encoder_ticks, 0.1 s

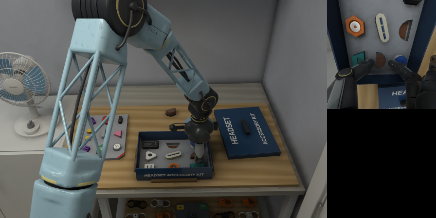R joints 30 36 -20 114 30 30 -60, 499 -433 61, 9 -2 -100, 97 -21 10, 36, tips 0 -31 176, 30 125 157, 0 29 178, -30 125 157. Torso joints 534. Base. Camera -302 -151 943, 77 -15 -63, -22 -98 -3
2392,2461,1825,3349,2394,2386,1365,36,0,-31,176,30,125,157,0,29,178,-30,125,157,534,0,0,2048

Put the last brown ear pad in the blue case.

2386,2450,1818,3350,2387,2396,1371,36,0,-31,176,30,125,157,0,28,178,-30,124,156,534,0,0,2048
